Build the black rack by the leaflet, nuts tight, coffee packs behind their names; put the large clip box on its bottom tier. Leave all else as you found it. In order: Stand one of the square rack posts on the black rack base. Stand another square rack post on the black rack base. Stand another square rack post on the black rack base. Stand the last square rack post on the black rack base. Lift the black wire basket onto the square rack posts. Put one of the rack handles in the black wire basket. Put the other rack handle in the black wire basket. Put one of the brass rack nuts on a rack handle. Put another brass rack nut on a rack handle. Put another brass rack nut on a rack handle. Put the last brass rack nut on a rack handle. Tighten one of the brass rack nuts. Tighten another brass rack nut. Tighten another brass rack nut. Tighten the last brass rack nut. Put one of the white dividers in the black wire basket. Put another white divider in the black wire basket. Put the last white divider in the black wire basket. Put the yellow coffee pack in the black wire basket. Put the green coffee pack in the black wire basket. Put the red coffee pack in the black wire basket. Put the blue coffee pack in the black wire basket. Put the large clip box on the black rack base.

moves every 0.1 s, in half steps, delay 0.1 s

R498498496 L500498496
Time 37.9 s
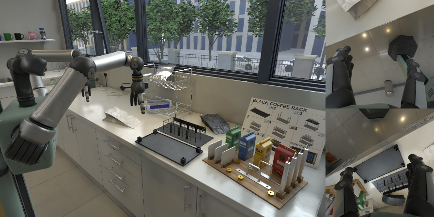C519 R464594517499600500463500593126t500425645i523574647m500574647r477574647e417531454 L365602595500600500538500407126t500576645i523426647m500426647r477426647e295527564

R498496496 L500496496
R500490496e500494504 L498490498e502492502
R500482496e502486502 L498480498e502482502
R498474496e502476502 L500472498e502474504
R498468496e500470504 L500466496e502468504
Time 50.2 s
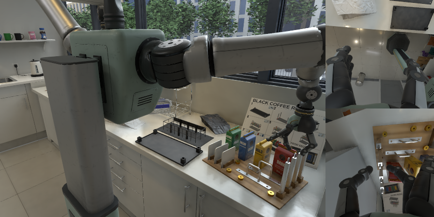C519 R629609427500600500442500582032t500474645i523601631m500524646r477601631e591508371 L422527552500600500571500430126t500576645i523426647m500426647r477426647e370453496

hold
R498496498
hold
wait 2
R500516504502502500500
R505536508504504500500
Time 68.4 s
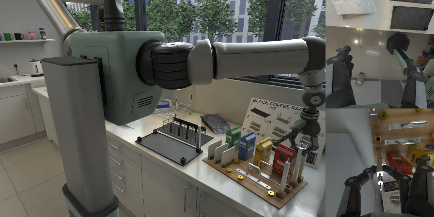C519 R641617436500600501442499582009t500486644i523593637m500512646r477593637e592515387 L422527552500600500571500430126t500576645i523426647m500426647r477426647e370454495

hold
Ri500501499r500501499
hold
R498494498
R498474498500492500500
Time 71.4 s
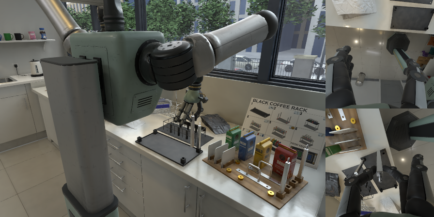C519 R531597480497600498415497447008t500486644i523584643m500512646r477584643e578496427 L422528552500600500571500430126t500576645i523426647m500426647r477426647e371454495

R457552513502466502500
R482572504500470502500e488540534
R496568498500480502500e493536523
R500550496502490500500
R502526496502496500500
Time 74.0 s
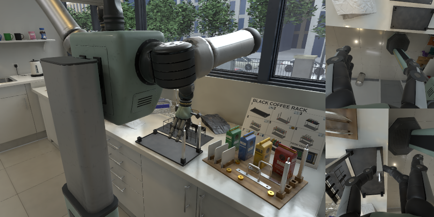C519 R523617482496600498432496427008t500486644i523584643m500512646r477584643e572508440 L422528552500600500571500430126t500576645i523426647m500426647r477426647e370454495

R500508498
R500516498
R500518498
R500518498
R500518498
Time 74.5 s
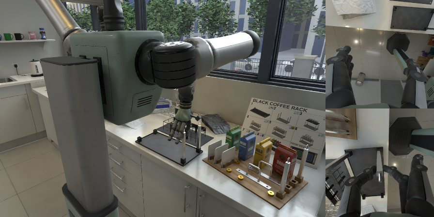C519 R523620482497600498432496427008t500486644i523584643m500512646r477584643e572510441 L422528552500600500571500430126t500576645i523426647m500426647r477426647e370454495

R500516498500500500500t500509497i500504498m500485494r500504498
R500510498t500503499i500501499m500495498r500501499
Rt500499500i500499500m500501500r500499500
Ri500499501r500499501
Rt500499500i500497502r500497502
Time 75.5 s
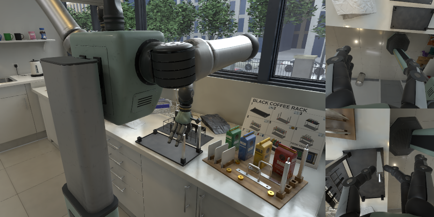C519 R523624482497600498432496427021t500480645i523588641m500518647r477588641e572513442 L422528552500600500571500430126t500576645i523426647m500426647r477426647e370454495

Ri500508494m500504500r500508494
hold
R500494498
R500476498i500504496r500504496
R500456496i500504496r500504496
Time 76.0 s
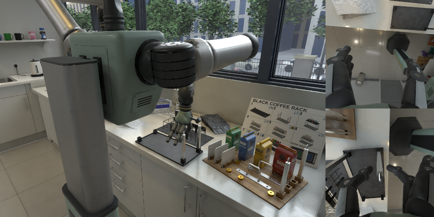C519 R523623482497600498432496427032t500475645i523598634m500524646r477598634e572512442 L422528552500600500571500430126t500576645i523426647m500426647r477426647e370454495

R500442496
R502434496i500507494r500507494
R508430495500502500500e502448482
R521436492500504498500
R552460480500504498500i500502498r500502498
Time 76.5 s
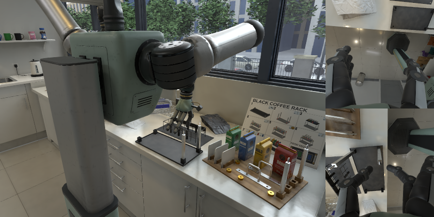C519 R524606482497600499431497428032t500475645i523602630m500524646r477602630e573502438 L422528552500600500571500430126t500576645i523426647m500426647r477426647e370454495

R583490471500504500500
R603502464500504500500
R605504464500506500500
R603504464
R601504467500504498500e523496437
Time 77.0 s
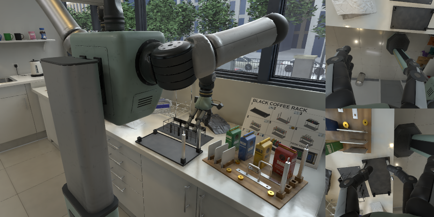C519 R548604475497600499428497431032t500475645i523603629m500524646r477603629e582498420 L422527552500600500571500430126t500576645i523426647m500426647r477426647e371454495

R599502467500504498500
R599502467500504498500
R601504467500506498500
R603504466
R603504464502504500500e507502459
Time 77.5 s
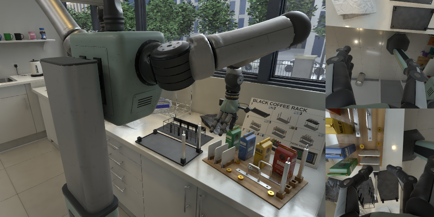C519 R576605466498600499425497434032t500475645i523603629m500524646r477603629e588499403 L422527552500600500571500430126t500576645i523426647m500426647r477426647e371454495

R603504466502506498500e509512459
R599502467e510526465
R599504465500504498500e507520473
R601502467500506498500e503510488
R599502469
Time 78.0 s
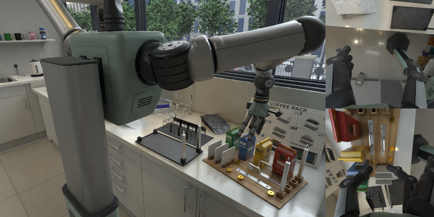C519 R605606457498600500422498437032t500475645i523603629m500524646r477603629e591503392 L422527552500600500571500430126t500576645i523426647m500426647r477426647e370454495

R599504469502504498500e504522500
R599504467502506498500e505526506
R601504465
R597502467500504498500
R595500469500504498500
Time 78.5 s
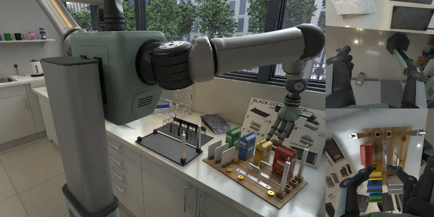C519 R630607450498600500420499440032t500475645i523603629m500524646r477603629e591507393 L422527552500600500571500430126t500576645i523426647m500426647r477426647e370454495

R591502472500504498500e498536555
R572502476500504498500
R546502483
R525498491
hold
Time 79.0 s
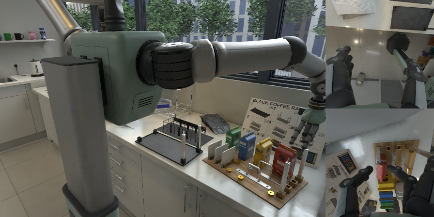C519 R652609443499600500418499443032t500475645i523603629m500524646r477603629e590515406 L422527552500600500571500430126t500576645i523426647m500426647r477426647e370454495

hold
hold
hold
hold
R496500498
R494500499
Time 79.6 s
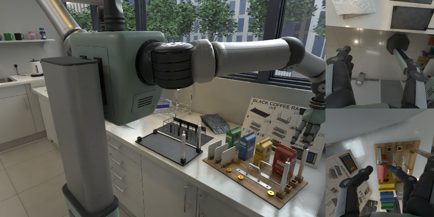C519 R653608443499600500418500443032t500475645i523603629m500524646r477603629e590515407 L422527552500600500571500430126t500576645i523426647m500426647r477426647e370454495

hold
hold
hold
hold
R498518498
R498538498
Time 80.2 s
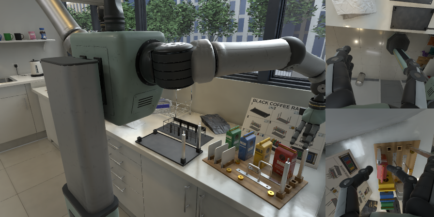C519 R652609443499600500418500443032t500475645i523603629m500524646r477603629e590515407 L422527552500600500571500430126t500576645i523426647m500426647r477426647e370454495

R498550498
R498552498e492548521
R498544498e492544519
R496530498e494530515
R496514498e495516509
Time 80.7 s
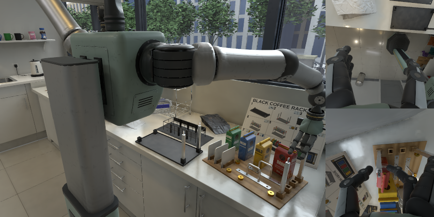C519 R653621443499600500418499443032t500475645i523603629m500524646r477603629e589525410 L422527552500600500571500430126t500576645i523426647m500426647r477426647e371454495

Re497506506
hold
Rt500501500m500499500
R498498496t500505500m500495500
hold
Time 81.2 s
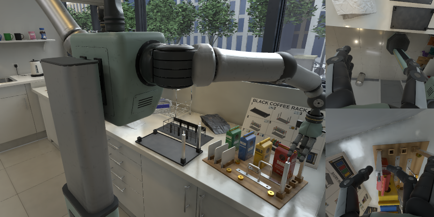C519 R652623444499600500418500443032t500475645i523603629m500524646r477603629e589526411 L422527552500600500571500430126t500576645i523426647m500426647r477426647e371454495

Rm500495500
Rt500505500m500495500
Rt500505500m500495500
Rm500495500
Rt500505500m500495500
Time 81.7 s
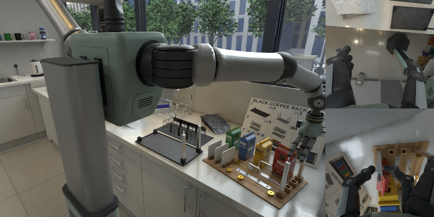C519 R652623443499600500418500443020t500480645i523603629m500518647r477603629e589526411 L422527552500600500571500430126t500576645i523426647m500426647r477426647e371454495

Rt500505500m500495500
Rm500495500
Rt500502499i500499501m500495498r500499501
Rt500506497i500495504m500488495r500495504
Rt500511495i500494505m500482491r500494505
Rt500512494i500494505m500482491r500494505
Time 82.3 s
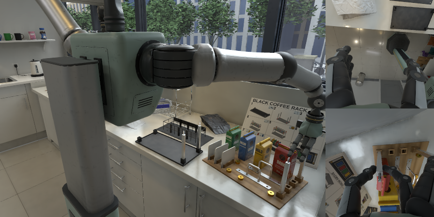C519 R652623443499600500418500443011t500485645i523602629m500513647r477602629e589526411 L422527552500600500571500430126t500576645i523426647m500426647r477426647e371454495

R496494498t500513495i500494505m500481491r500494505
R496478498i500494505r500494505
R498462498i500493505r500493505
R498458496i500493504r500493505
R496462496
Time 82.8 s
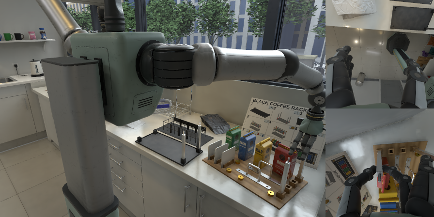C519 R653619444499600500418500443009t500486644i523593637m500512646r477593637e589523409 L422527552500600500571500430126t500576645i523426647m500426647r477426647e371454495

R496476498i500494503r500495503
R496490498500502500500i500493504r500497501
hold
R498498498i500493503r500497501
Rr500495503
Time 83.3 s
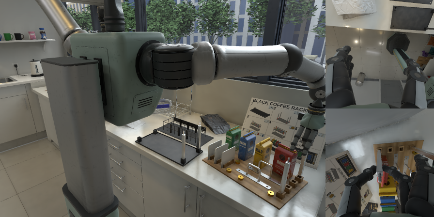C519 R652614444499600500418500443008t500486645i523583643m500512646r477585642e590520408 L422527552500600500571500430126t500576645i523426647m500426647r477426647e371454495

Rr500494503
hold
hold
R498476496r500498501
R498450496
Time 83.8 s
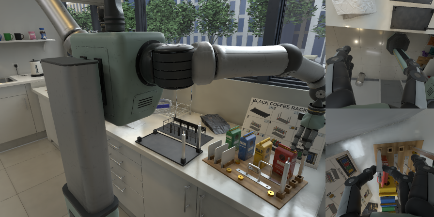C519 R652614443499600500418500443008t500486645i523578645m500512646r477579645e590520408 L422527552500600500571500430126t500576645i523426647m500426647r477426647e371454495

R496424498
R494410499
R494404501
R490406503
R483416512
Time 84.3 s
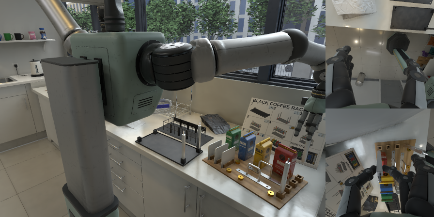C519 R652595443500600501418500443008t500486645i523578645m500512646r477578645e589509406 L422527552500600500571500430126t500576645i523426647m500426647r477426647e371454495

R474432519
R465448530e490460499
R456462537e490460497
R447478546500500500500e490468501
R443490551
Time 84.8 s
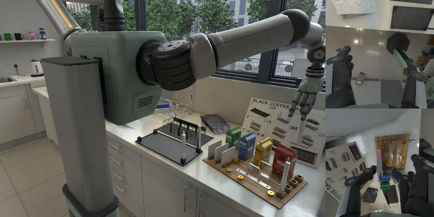C519 R645577451500600501418500443008t500486645i523578645m500512646r477578645e587496405 L422527552500600500571500430126t500576645i523426647m500426647r477426647e370454495

R453498544
R465502532
R482502516
R492500503
hold
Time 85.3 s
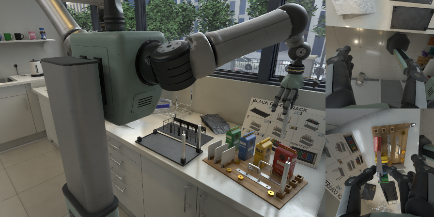C519 R635577461500600500418500443008t500486645i523578645m500512646r477578645e586494406 L422528552500600500571500430126t500576645i523426647m500426647r477426647e371454495

hold
hold
hold
B500503500
B500511500
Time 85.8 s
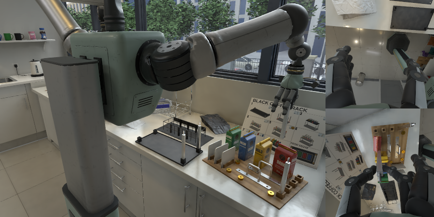C519 R634577461500600500418500443008t500486645i523578645m500512646r477578645e586494405 L422527552500600500571500430126t500576645i523426647m500426647r477426647e370454495

B500522500
B500533500
B499543500
B499551500
B499557499
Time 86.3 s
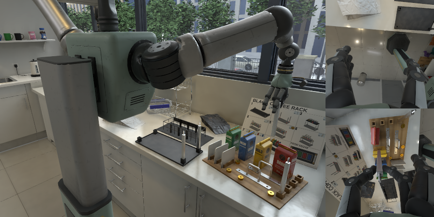C519 R625577470499600501418500443008t500486645i523578645m500512646r477578645e576494415 L413527561500600500571500430126t500576645i523426647m500426647r477426647e361454505

B499561499
B499560500
B500559500
B500556500
B499551500
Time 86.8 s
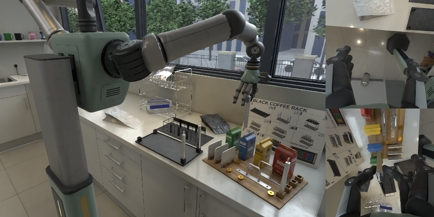C519 R601577493500600500418500443008t500486645i523578645m500512646r477578645e553494437 L389528584500600500571500430126t500576645i523426647m500426647r477426647e337454527

B499541500
B499533500
B500523500
B500511500
hold
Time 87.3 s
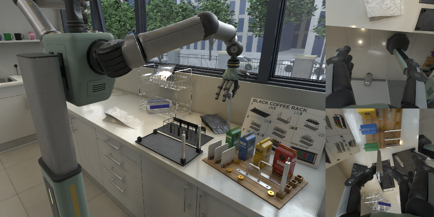C519 R585577508500600500418500443008t500486645i523578645m500512646r477578645e538494452 L373528599501600500571499430126t500576645i523426647m500426647r477426647e322454542

hold
hold
hold
hold
hold
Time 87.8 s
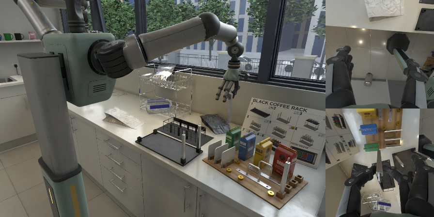C519 R586577507500600501418500443008t500486645i523578645m500512646r477578645e537494452 L374527599500600500571500430126t500576645i523426647m500426647r477426647e322454542

hold
hold
hold
R478504502500492500500
R453510509500482500500
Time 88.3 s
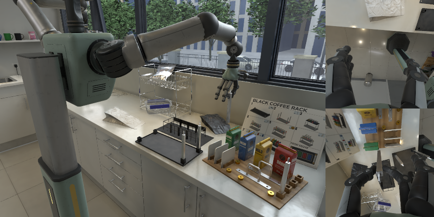C519 R586577508500600500418500443008t500486645i523578645m500512646r477578645e537494452 L373527599500600500571500430126t500576645i523426647m500426647r477426647e322454542

R431514516500472500500
R418518521500466500500
R410522524500464500500
R410524524500464500500
R408524524500464500500
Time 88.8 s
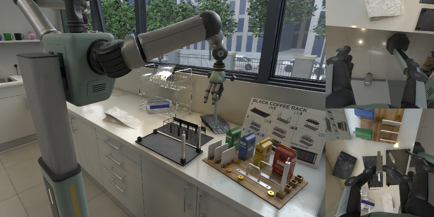C519 R570581512500600500433500426008t500486645i523578645m500512646r477578645e538493447 L373527599500600500571500430126t500576645i523426647m500426647r477426647e322454542

R408522522500464502500
R410522522500462502500e496498519
R410524522500462500500e493496527
R406524525500462500500
R408522522500462502500
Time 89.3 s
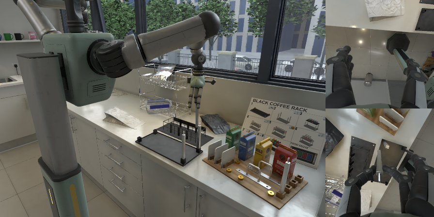C519 R542589520501600500466500406008t500486645i523578645m500512646r477578645e537493450 L373527599500600500571500430126t500576645i523426647m500426647r477426647e322454542

R410522522500464502500m500482492
R410524524500464500500
R408524524500462500500
R410522522500462502500
R408522522500462502500e476504559
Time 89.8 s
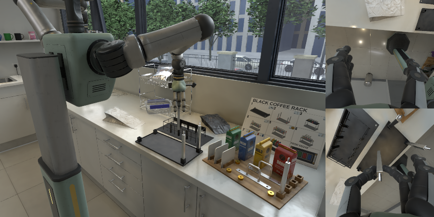C519 R520595526501600499497499400009t500486644i523578645m500512646r477578645e535495462 L373527599500600500571500430126t500576645i523426647m500426647r477426647e322454542

R410522522500464500500
R408524522500464500500
R408524524500464502500
R410522524500462502500
R412522522500462500500
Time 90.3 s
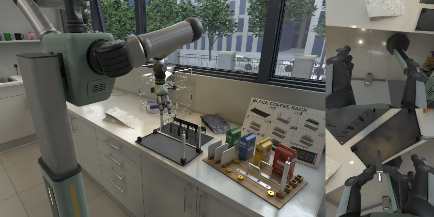C519 R494602533501600499533499406008t500486644i523578645m500512646r477578645e527497479 L373528599500600500571500430126t500576645i523426647m500426647r477426647e322454542

R410522522500464500500
R410522522500464500500e441512567
R412522522500464500500e440508561
R418522519500466502500
R445524512500478502500
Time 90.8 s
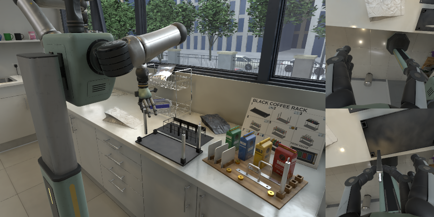C519 R467609541501600498567498425008t500486644i523578645m500512646r477578645e512501497 L373528599500600500571500430126t500576645i523426647m500426647r477426647e322454542

R470526505500488500500
R490518499
hold
hold
R502496496502500500500
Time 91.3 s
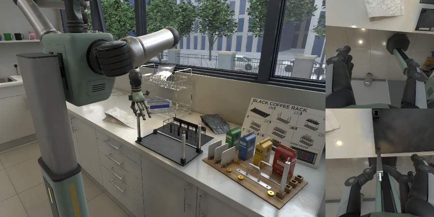C519 R459615543501600498575498434009t500486644i523578645m500512646r477578645e506504503 L373528599500600500571500430126t500576645i523426647m500426647r477426647e322454542

R500498498
R500498498
hold
R500498498
R500500500
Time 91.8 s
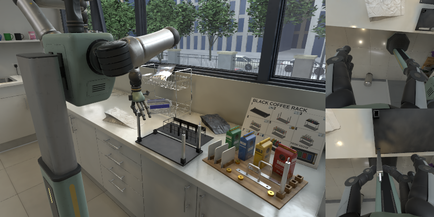C519 R459615543501600498575498434009t500486644i523578645m500512646r477578645e506504503 L373528599500600500571500430126t500576645i523426647m500426647r477426647e322454542

hold
R500500496
R500502496
R500506498
R500508498
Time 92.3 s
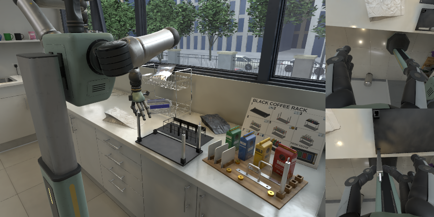C519 R459615543501600498575498434009t500486644i523578645m500512646r477578645e506505503 L373528599500600500571500430126t500576645i523426647m500426647r477426647e322454542

R500508496
R500504496
hold
hold
hold
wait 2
